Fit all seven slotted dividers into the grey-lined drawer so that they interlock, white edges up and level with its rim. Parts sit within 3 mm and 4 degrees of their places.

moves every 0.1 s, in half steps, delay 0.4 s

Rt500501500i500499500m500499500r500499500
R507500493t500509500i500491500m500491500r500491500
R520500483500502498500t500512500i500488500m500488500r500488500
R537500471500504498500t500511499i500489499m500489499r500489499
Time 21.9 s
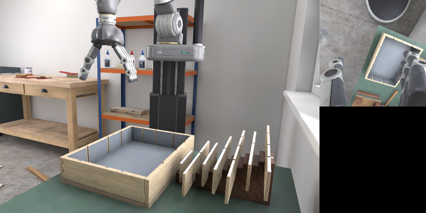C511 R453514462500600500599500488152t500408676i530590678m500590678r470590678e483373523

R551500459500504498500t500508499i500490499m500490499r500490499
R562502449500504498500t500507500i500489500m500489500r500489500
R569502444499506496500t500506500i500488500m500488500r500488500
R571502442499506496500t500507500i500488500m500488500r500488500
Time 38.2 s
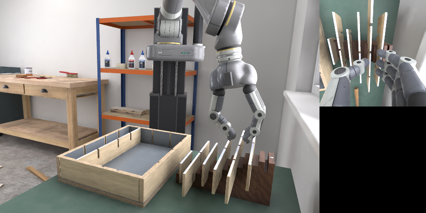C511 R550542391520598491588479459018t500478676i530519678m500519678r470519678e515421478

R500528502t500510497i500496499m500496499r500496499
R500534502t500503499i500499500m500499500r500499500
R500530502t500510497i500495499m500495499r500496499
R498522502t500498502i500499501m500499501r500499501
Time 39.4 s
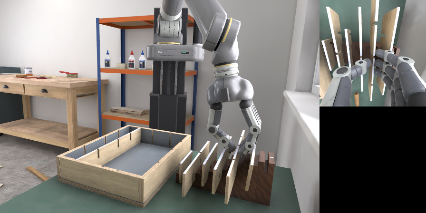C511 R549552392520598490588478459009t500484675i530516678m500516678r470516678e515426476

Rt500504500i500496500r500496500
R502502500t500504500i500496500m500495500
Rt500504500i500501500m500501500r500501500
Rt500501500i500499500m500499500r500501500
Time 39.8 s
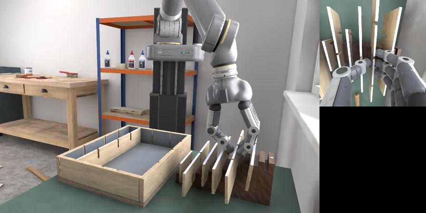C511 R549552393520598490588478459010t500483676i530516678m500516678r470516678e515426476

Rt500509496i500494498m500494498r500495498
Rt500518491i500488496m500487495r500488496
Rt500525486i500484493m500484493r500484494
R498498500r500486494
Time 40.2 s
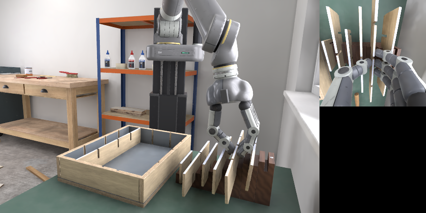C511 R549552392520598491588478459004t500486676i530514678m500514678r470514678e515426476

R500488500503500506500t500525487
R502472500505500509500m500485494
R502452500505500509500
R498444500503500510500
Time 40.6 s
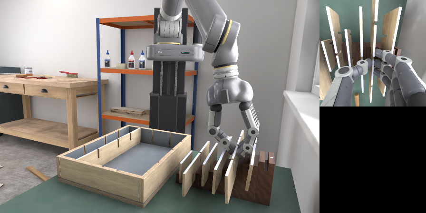C511 R549552392520598491588478459000t500488675i530511678m500511678r470511677e515426476

R477448511503500506500
R451458525
R418480537
R401502545
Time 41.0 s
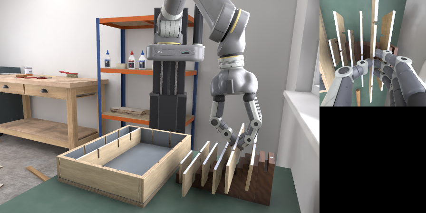C511 R549544392513599493590486458000t500488675i530511677m500511678r470511677e520422478

R398512550
R400512550
R398512550
R396514550
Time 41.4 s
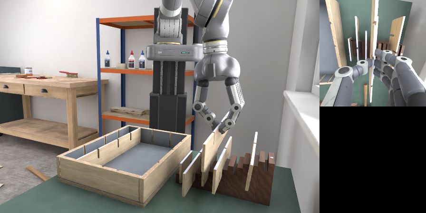C511 R533539400512599494590487458000t500488675i530511677m500511678r470511677e510411482

R399514548
R409514544
R428514536
R451516525
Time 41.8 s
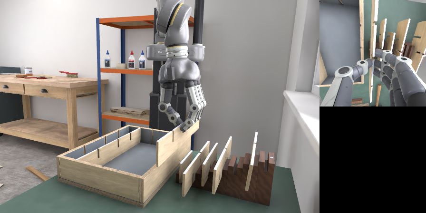C511 R510542411512599494590486458000t500488675i530511677m500511678r470511677e496405486

R475510511
R494502503500502502500
hold
hold
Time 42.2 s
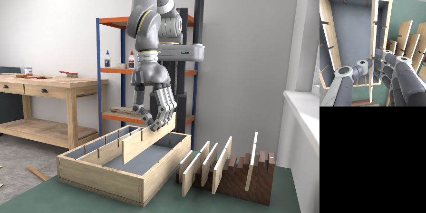C511 R494546419512599494590486458000t500488675i530511677m500511678r470511677e485404490

R498504500
R496508503500500498500
R498510502
R500510500
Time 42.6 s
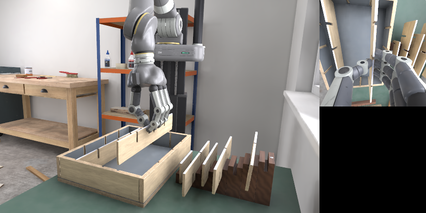C511 R493546419512599494589487457000t500488675i530511677m500511678r470511677e485404490

R500514500498500500500
R500516500
R498518500
R500518500
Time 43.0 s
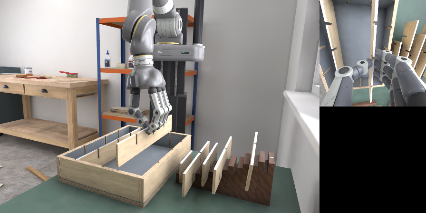C511 R493548420512599494589486457000t500488675i530511677m500511678r470511677e484405489

R500518500
R500516500
R500510500
hold
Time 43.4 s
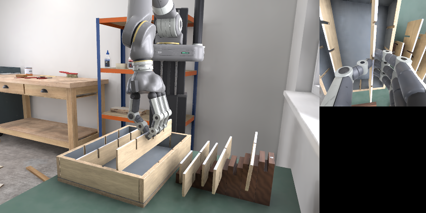C511 R493552420512599493589486457000t500488675i530511677m500511678r470511677e484408488

R500500500
hold
R500502500
R500516500
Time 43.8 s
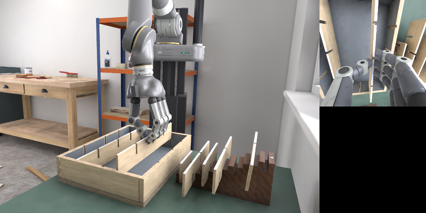C511 R493555420512599493589486457000t500488675i530511677m500511678r470511677e484410487

R500532500500500498500
R500536500
R498532500
R500526500
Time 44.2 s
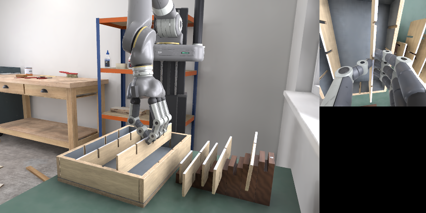C511 R493556420512599493589486457000t500488675i530511677m500511678r470511677e484411486

R500520500
R500512500
hold
hold
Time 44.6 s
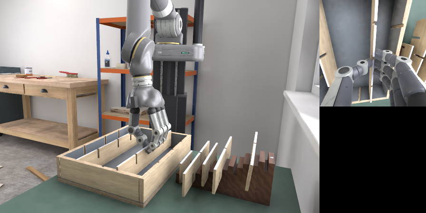C511 R493563420513599493589485458000t500488675i530511677m500511678r470511677e482415485

Rt500513494i500493497m500492496r500493497
Rt500500501i500499500m500499500r500499500
Rt500498500i500501500m500501500r500501500
Rt500497500i500503500m500503500r500503500
Rt500497499i500504500m500504500r500504500
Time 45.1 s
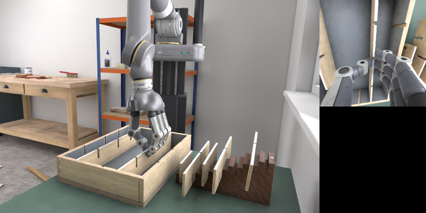C511 R493564420513599493589485458002t500487675i530512678m500512678r470512678e482417484

Rt500495500i500506500m500507500r500506500
Rt500494500m500505500
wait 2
Ri500501500
R500486500
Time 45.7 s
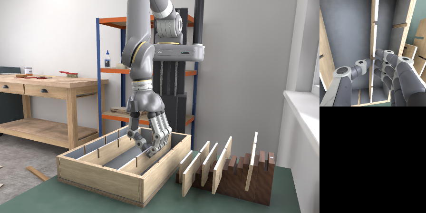C511 R493565420513599493589485457009t500484675i530516678m500516678r470516678e482418484

R500464500
R506442497
R515424492
R540428481502500500500
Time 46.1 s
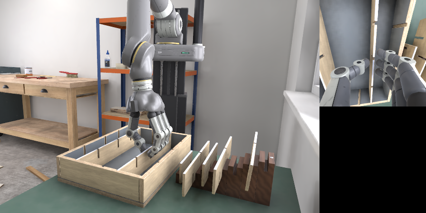C511 R493565420513599493589485457017t500479675i530519678m500519678r470519678e482417484

R576452464
R602470450502498502500
R608476447e582510477
R608478449
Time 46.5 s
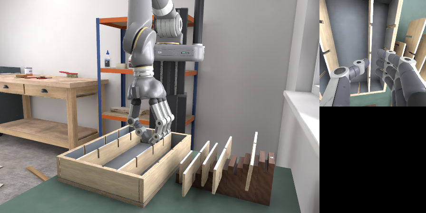C511 R494553419513599493589485458017t500479675i530519678m500519678r470519678e484409487

R608478449500500502500
R608478447
R608478447
R606478450500500500500
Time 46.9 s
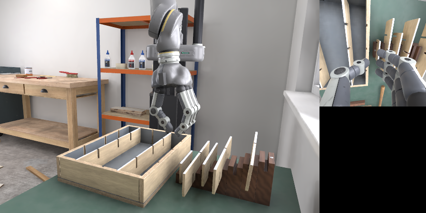C511 R514544409513599494590486458017t500479675i530519678m500519678r470519678e498408485

R602478450
R587490458
R563510470
R536516483500500500500
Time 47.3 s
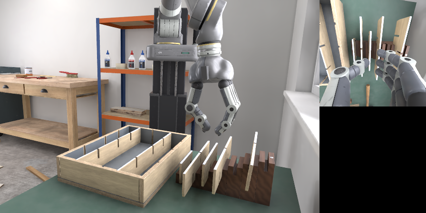C511 R539539398512599495590487458017t500479675i530519678m500519678r470519678e514414480

R513510494
hold
hold
hold
